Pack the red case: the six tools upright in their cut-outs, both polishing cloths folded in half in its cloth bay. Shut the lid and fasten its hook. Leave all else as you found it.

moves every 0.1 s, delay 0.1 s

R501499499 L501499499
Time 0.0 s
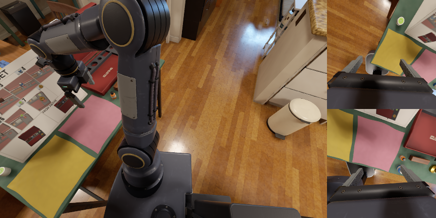C559 R420617341500600500508500600110e487529313 L363614251500600500508500600110e422542201 E414559

E508499
E528497
E559495
E592492
E621489
E642487
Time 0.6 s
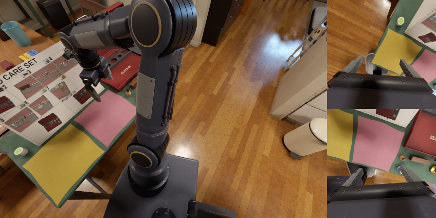C557 R450617357500600500533500594110e508530313 L372615284500600500533500594110e416542221 E429557

E655486
E657486
E648486
E630488
E602491
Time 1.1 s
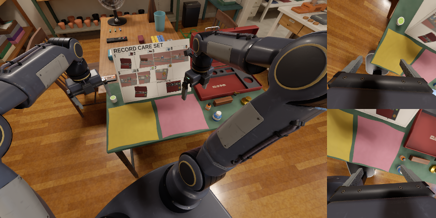C553 R552618353500600500590500543110e561531280 L445616357500600500590500543110e431544281 E474553

E567494
hold
hold
hold
hold
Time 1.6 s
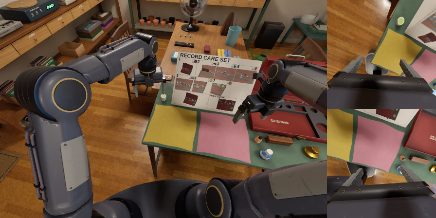C552 R585619331500600500599500514110e572531259 L484616366500600500599500514110e449544298 E491552

hold
hold
R496500501501501500460 L499500497500500500460
R479504513502503500460 L496505487501502500460
R460507525503505499460 L494509475502503500460
R449509531504507499460 L492511469503504500460
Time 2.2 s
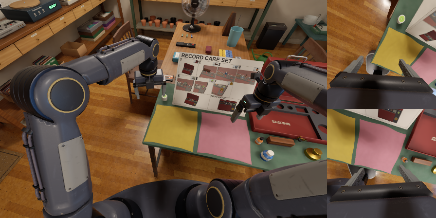C552 R578621336500600502600499510087e573532263 L483619362500600501599500512090e446541294 E491552

R447510532505508500463 L493512468503504500474
R449510532505508500500 L493512469502504500500
R449510533505507500500 L493512469502504500500
R450510532505507500500 L493511469502504499500
R449510532505508500500 L494511469503504499500
